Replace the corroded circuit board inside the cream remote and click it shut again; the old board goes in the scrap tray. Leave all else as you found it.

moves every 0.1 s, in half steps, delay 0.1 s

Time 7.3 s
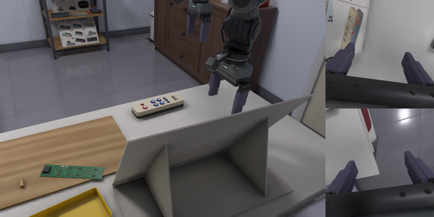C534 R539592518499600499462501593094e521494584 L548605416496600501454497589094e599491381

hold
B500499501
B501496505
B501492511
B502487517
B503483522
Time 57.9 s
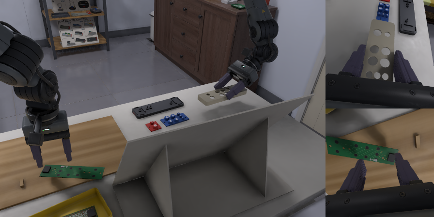C534 R436628382500600500403500477058e386504369 L559626467428557461452500588056e570519529

R500500500500600500500
R500500500500600500500
R500500500500598500500
R500500500500598500500
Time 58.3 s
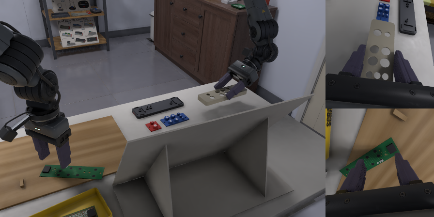C534 R436629382500600500414500552058e385504369 L559626467428557461452500588056e570519529

R500500500500600500500
R500500500500598500500
R500500500500582500500
R500502500500562502500e507502497
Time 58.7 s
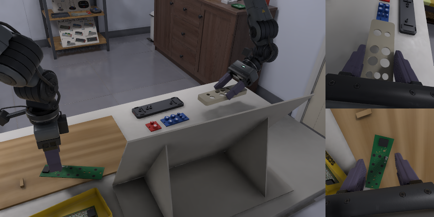C534 R436628382500600500474500596058e384505370 L559626467428557461452500588056e570519528

R496514501500538516500
R493524505502514527500
R497516504501504518500
R500504500501500508500
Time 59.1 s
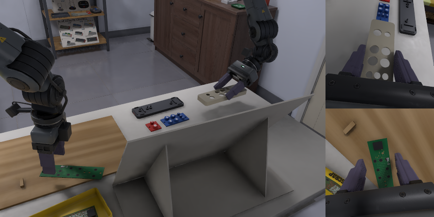C534 R435632383488599501505499600058e391511369 L559626467428557461452500588056e570519529

hold
hold
R490516501
R482530499
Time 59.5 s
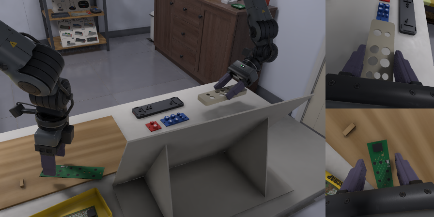C534 R435632382486599501505499600058e392512369 L559626467428557461452500588056e570519529

R486530500
R496524501
R500514500
hold
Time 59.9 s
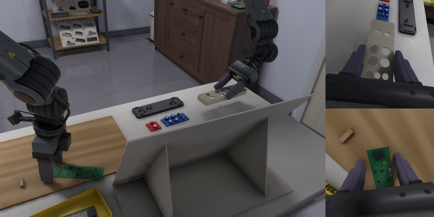C534 R432638382486599501505499600058e392514370 L559626467428557461452500588056e570519529

R500506500500500500496
hold
hold
hold
hold
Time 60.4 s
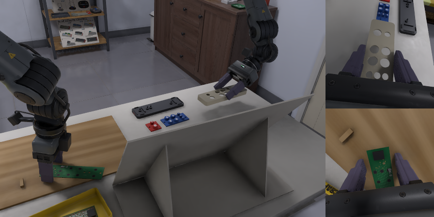C534 R432638382486599501505500600058e392514370 L559626466428557461452500588056e570519529

R500504502500500500496
hold
R500504502502500502496
hold
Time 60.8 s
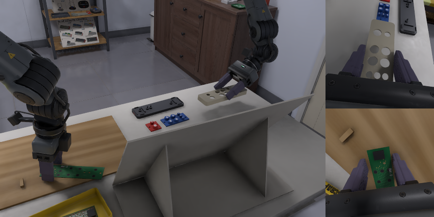C534 R432638382486599501505500600047e392514370 L559626466428557461452500588056e570519529

R500506502500498500496
hold
R499506504500500500496
hold
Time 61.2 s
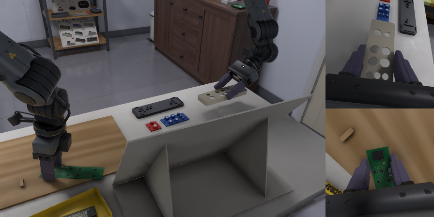C534 R433638382486599501505500600042e392514370 L559626466428557461452500588056e570519529

R499506504502500500496
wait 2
R499488504
R499472504
R500460500500502500500
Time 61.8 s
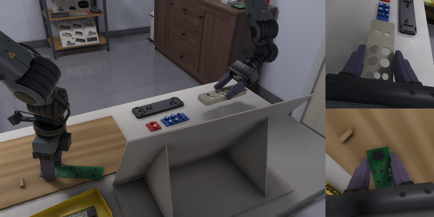C534 R432636383486599501505499600042e391513370 L559626467428557461452500588056e570519529

R502458502500506500500
R506464515500516500500
R510472530500528502500
R513482536500534500500
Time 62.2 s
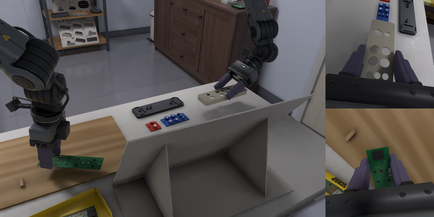C534 R433628385486599502514500599042e389509369 L559626466428557461452500588056e570519529

R515492537500534500500
R513498536500536500500
R515500537500536500500
R515500539500536500500
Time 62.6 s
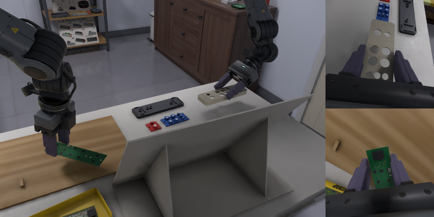C534 R436626393487599506541500591042e390511370 L559626467428557461452500588056e570519529

R513500538500536500500
R513500536500534500500
R515500535500534500500e508508501
R515500537500536500500e508508501
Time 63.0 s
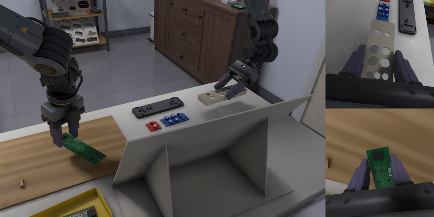C534 R439626401489599509564500577042e391514371 L559626467428557461452500588056e570519529

R515500537500536500500
R513500536500536500500
R513500536500536498500
R515500537500536498500
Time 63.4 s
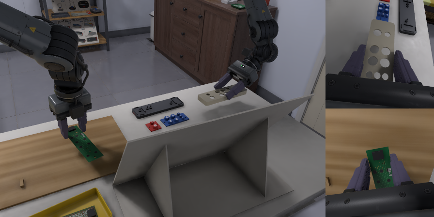C534 R442626409491599511581501559042e392516371 L559626467428557461452500588056e570519528

R515500537500534500500
R515500537500534500500
R513500534500534500500
R510500528500528500500
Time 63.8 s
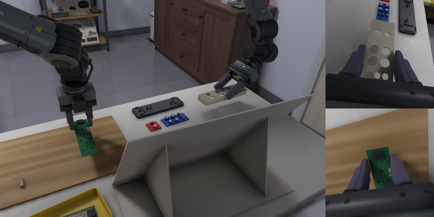C534 R446626418496599513595500531042e393521374 L559626467428557461452500588056e570519528

R509500520500520500500
R510500518500516500500
R509500520500516500500e475532531
R507500519500518500500e449554559
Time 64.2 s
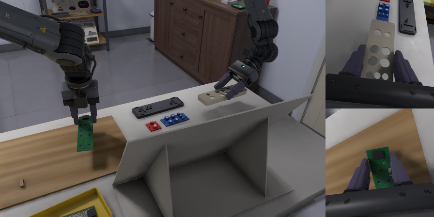C534 R448626422497599514599500517042e393523374 L559626467428557461452500588056e570519528

R503502521500520500500e445560575
R508500517500520500500e451560584
R510500518498520500500e458560595
R513500524498526500500e461568626
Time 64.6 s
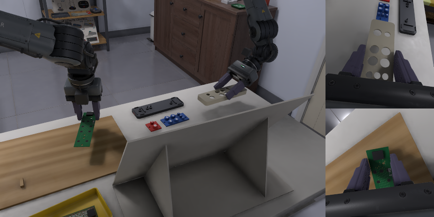C534 R450626427500599515600500500042e380539396 L559626467428557461452500588056e570519529

R513500532498534500500e468570651
R513502536500536500500e482558651
R513502534498536500500e493538630
R515500533498536502500e497522605
